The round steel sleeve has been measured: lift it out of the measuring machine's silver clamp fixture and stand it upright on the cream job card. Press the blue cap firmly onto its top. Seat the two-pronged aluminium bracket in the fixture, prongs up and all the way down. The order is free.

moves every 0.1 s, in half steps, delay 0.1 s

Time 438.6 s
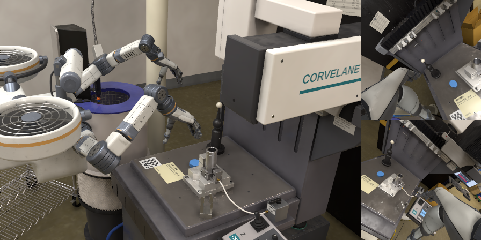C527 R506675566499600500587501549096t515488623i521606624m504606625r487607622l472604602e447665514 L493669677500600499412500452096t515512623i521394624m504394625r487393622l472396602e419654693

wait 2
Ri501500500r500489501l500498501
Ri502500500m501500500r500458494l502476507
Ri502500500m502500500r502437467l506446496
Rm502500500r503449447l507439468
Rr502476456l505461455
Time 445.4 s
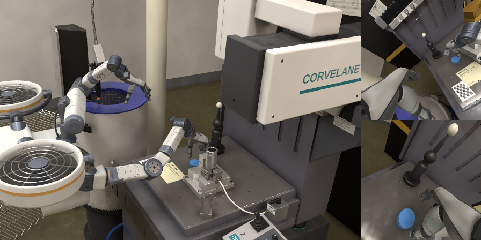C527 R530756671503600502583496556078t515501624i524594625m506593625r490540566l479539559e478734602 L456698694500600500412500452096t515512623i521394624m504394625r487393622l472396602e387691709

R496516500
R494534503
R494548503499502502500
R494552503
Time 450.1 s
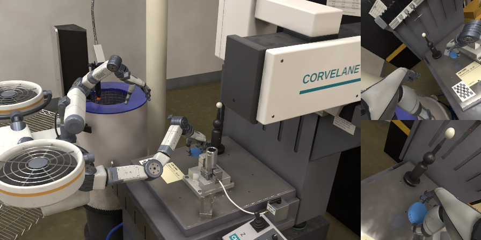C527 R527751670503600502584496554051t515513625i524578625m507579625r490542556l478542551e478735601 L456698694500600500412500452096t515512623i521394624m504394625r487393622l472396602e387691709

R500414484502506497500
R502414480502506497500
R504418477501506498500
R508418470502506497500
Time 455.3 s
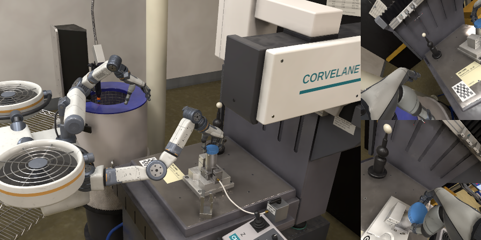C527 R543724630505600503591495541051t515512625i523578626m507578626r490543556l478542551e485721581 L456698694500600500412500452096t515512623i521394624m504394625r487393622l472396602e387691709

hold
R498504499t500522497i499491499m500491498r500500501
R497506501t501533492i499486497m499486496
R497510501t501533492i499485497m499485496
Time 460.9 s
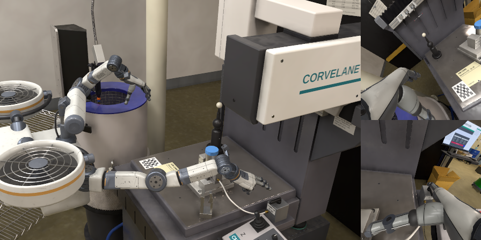C527 R575753597502593535600498501096t592476586i527643597m505653602r490543556l478541551e485724571 L456698694500600500412500452096t515512623i521394624m504394625r487393622l472396602e387691709

hold
R500500500
hold
hold
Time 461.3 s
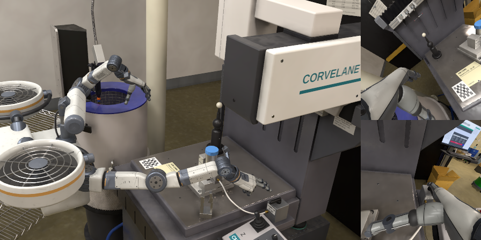C527 R576754597503593536600497500096t592476586i527643597m505653602r490543556l478541551e485726571 L456698694500600500412500452096t515512623i521394624m504394625r487393622l472396602e387691709

hold
R503524499
R503546499501500503500
R503552499
R500542500500502500500
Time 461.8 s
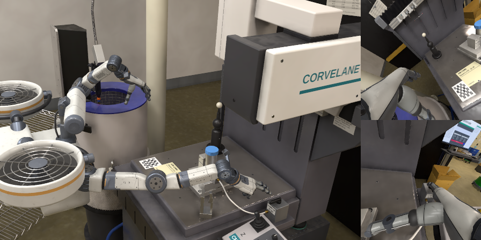C527 R576759597502593536600498500096t592476586i527643597m505653602r490543556l478541551e485727571 L456698694500600500412500452096t515512623i521394624m504394625r487393622l472396602e387691709

R503524495500506500500
R504508489500510500500
R509500489501514498500
R512504486500516496500m499500500
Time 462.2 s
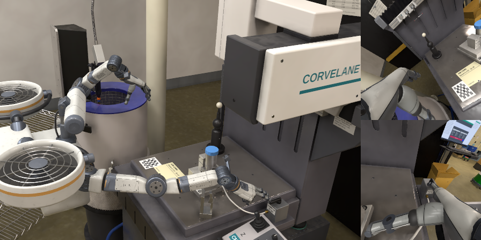C527 R577765596504593536600498494096t592476586i527643597m506653602r490543556l478541551e485732570 L456698694500600500412500452096t515512623i521394624m504394625r487393622l472396602e387691709

R517506486500516496500m495502498
R521506487501514494500m493503497
R523504492501510494500m493503496
R519506495501508494500
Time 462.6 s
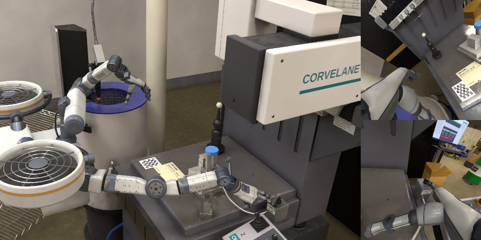C527 R581766593510593536599495485096t592476586i527643597m503653602r490543556l478541551e485733570 L456698694500600500412500452096t515512623i521394624m504394625r487393622l472396602e387691709

R514504499500506496500m499501497
R510504499499504497500m504501499e500466521
Rm509500500e500478512
Rm510499502
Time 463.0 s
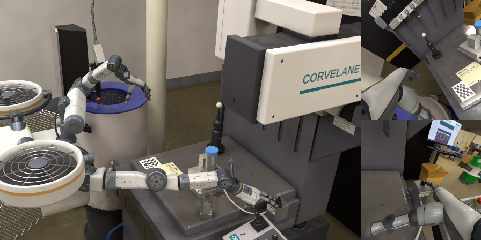C527 R584767592515592536598491480096t592476586i527643597m501654600r490543556l478541551e485726574 L456698694500600500412500452096t515512623i521394624m504394625r487393622l472396602e387691709

Rm510498503
Rm506496504
Rm500498503
Rm494500499
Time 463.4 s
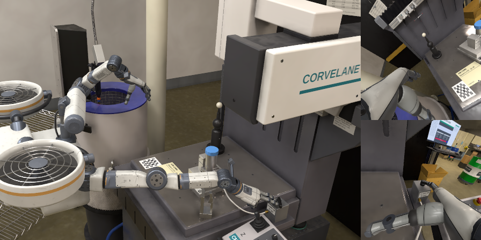C527 R584767593516592535598491480096t592476586i527643597m512652604r490543556l478541551e485726574 L456698694500600500412500452096t515512623i521394624m504394625r487393622l472396602e387691709

Rm493502497
R499492497t472503524i498465525m497454521r500497510l501498508e499512490
R495474497t439515537i497451528m500444519e498534471
R489462496t429518533i498460522m500462512e498538462 Le500500500
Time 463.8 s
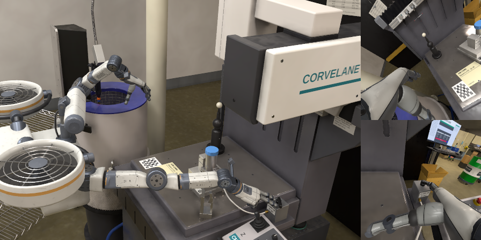C527 R584766592516592536598491480096t587476591i526637603m506643613r490542558l478541553e485727574 L456698694500600500412500452096t515512623i521394624m504394625r487393622l472396602e387691709

R477442496500496500500t450512515i499479507m500491500
R471416495496492500500t477513504m500495500
R466408495490486501500m500495500
R466402495486478501500t499504500m500495500
